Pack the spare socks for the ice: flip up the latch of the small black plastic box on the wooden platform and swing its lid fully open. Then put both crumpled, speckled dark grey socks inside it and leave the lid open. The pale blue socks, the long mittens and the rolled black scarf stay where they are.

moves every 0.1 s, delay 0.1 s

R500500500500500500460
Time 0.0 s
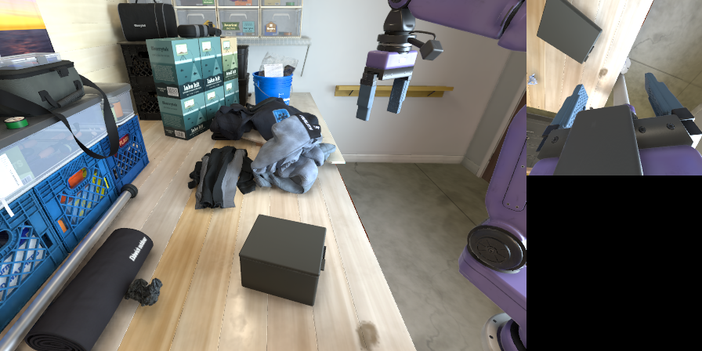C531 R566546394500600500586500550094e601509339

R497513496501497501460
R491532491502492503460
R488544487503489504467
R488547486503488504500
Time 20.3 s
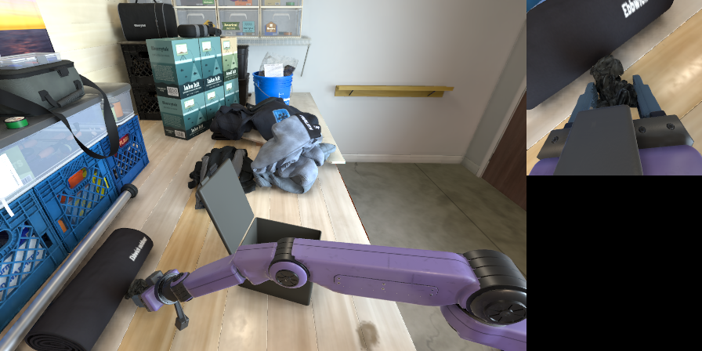C531 R419662361433564538553506584057e513589326

R500478501503502499500e497479493
R499473500
R498471498503500499492
R497468499
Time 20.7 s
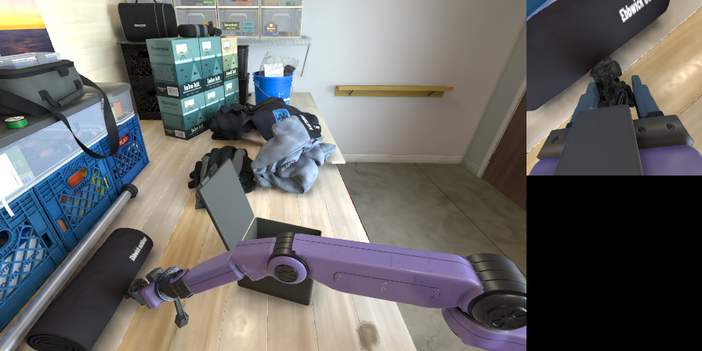C531 R420658362434564539555505583054e512584325

R498467499503499500492
R498469499
R498471499
R498472498
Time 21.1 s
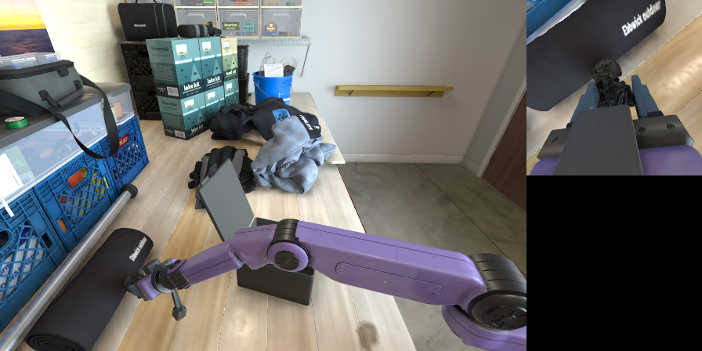C531 R420650362434564539555506584054e512576325

R498474498
R499475498
R500474498
R500475498
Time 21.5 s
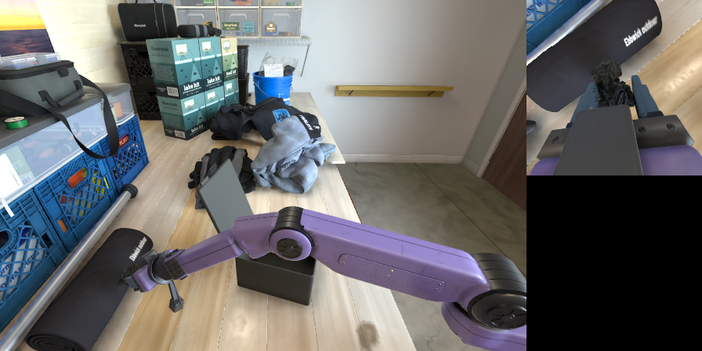C531 R419642362434564539555506583053e513570325

R501476498
R502475498
R503475498
R503477499
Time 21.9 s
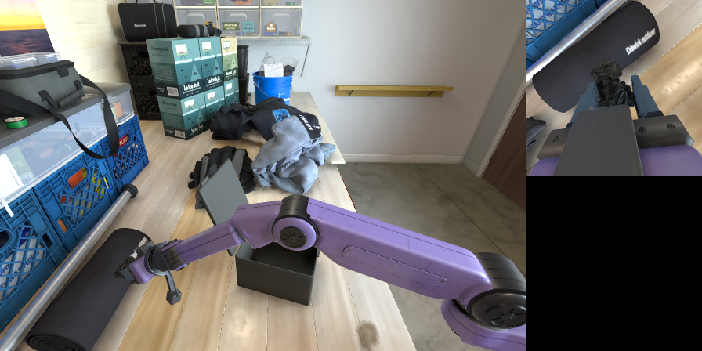C531 R419634361433563539554506584053e514564325

R504479499
R505480499
R505484500
hold
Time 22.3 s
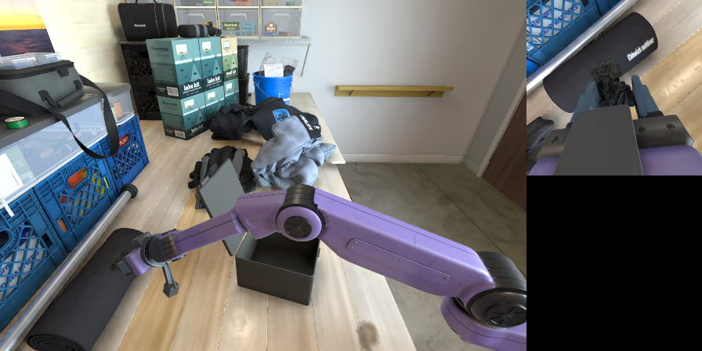C531 R419627361433563539554506584053e515560325

R506497500
hold
hold
R506503501
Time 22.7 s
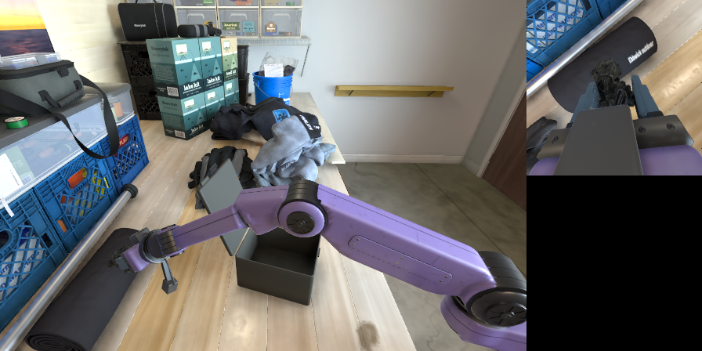C531 R419625361432562539554506584053e516558324

hold
R507505502
R508505502
R509505502
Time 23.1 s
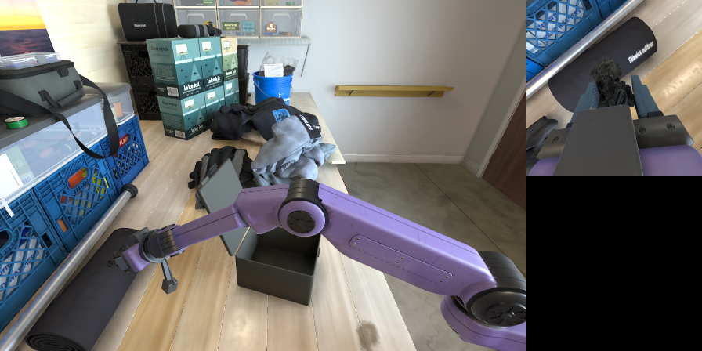C531 R419625361432562539554506584053e516558324

R510505502
R511505502
R512505502
R513505502
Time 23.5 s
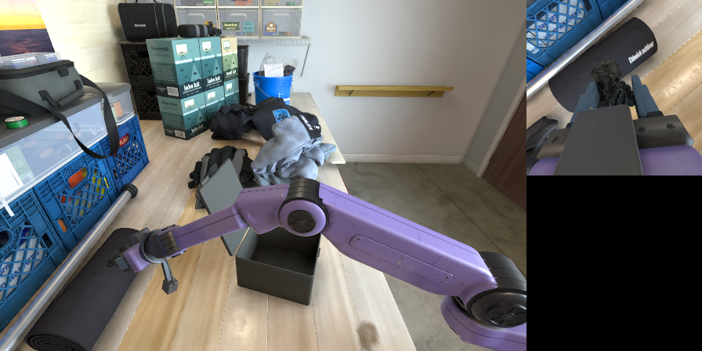C531 R419625360432562539554506584053e516558324

hold
R514505503
R515505505
R516506506
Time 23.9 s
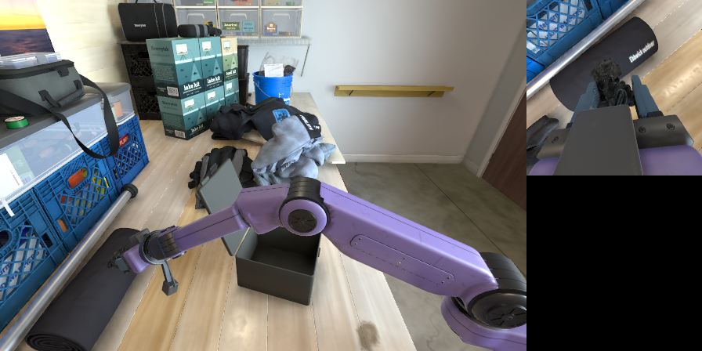C531 R420625360432562539554506584053e516557323

R517506505
R517506505
R501499500500500500500
hold
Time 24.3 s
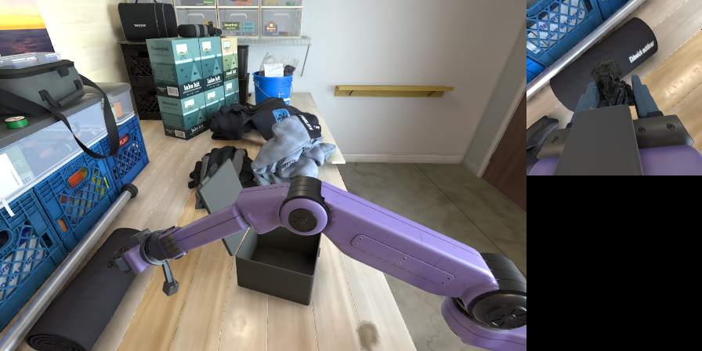C531 R420625360432561540554507584053e516557323

hold
hold
hold
hold
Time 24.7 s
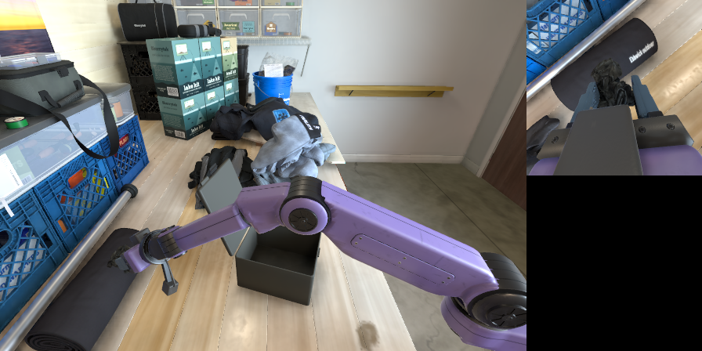C531 R420624360432561539554507584053e516556323

R501502501500500500504
R504503501500501497500
R508503501500501495500
R512503501500502493500
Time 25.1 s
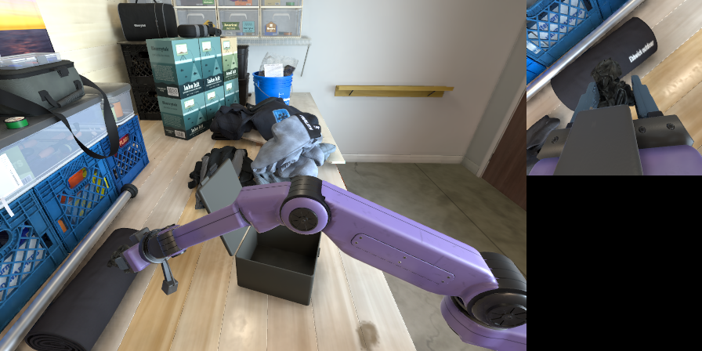C531 R420624360433563539555507583053e516556324

R516504501500502490500
R518504500500502488500
R520504500501502487500
hold
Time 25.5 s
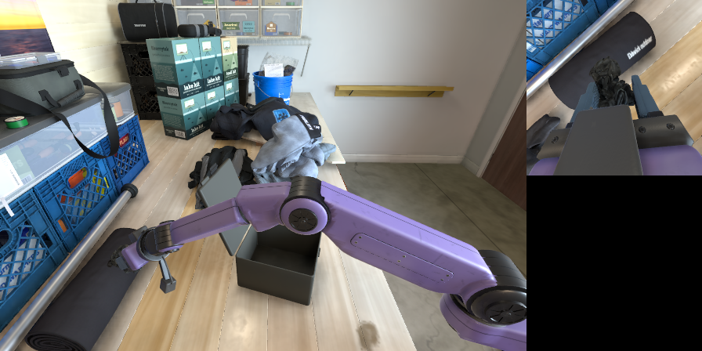C531 R420624359437567539557506582054e516557324

R520504501502500490500
hold
R520509503
R520508504
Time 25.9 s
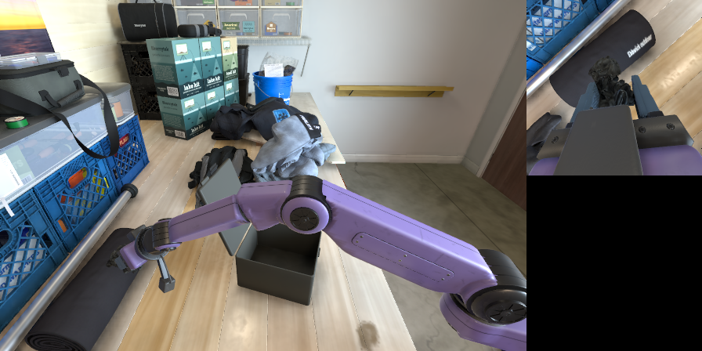C531 R421623359437568538557506582054e517556324

R520509504
R521510504
hold
R521509504
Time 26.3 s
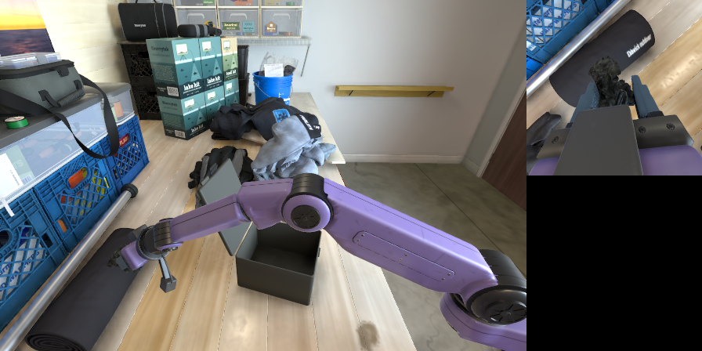C531 R422623359437568538557506582054e517555324

R521509503
R521509503
R522509504
R521509504
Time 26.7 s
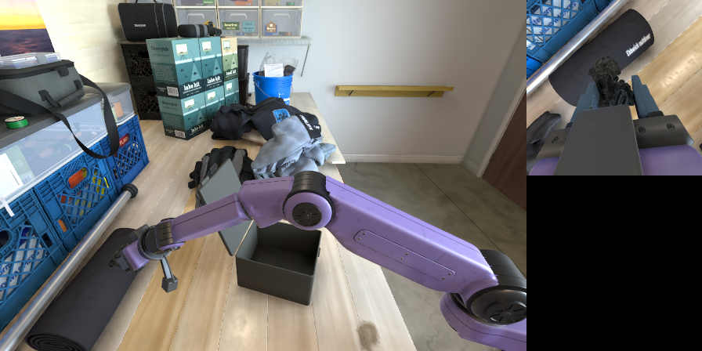C531 R422623358437568538557506582054e517554323

hold
R521510505
R521508504
R521509503
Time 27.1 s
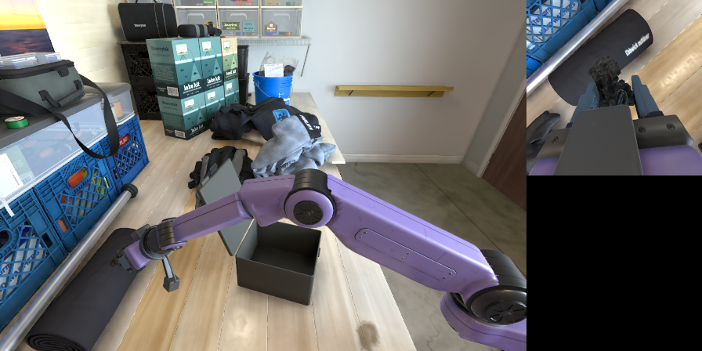C531 R423623359437568538557506582054e518553324

R521509503
R521510504
R522510504
hold
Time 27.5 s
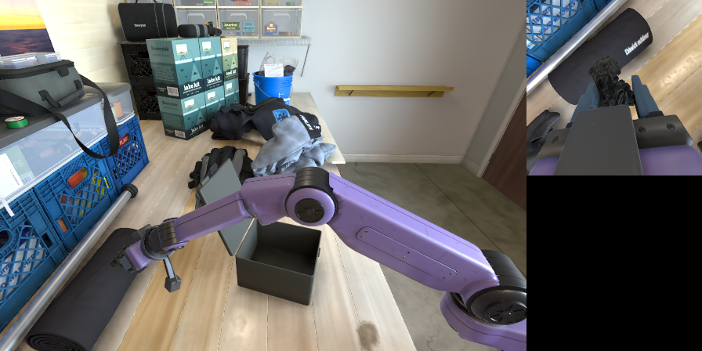C531 R424623359437568538557506582054e518552323

R522509504
hold
R522508504
R521509504
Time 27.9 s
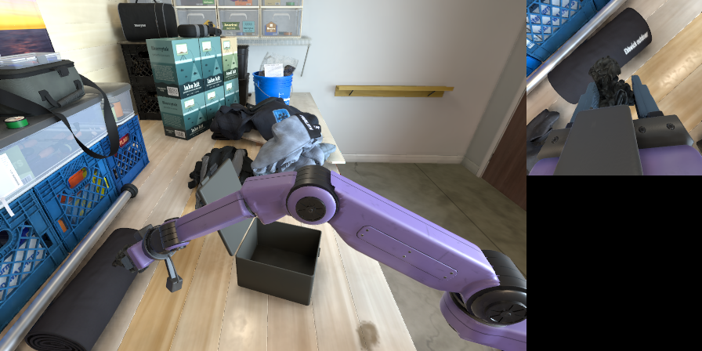C531 R425623358437568538557506582054e518552323

hold
hold
hold
R518509503
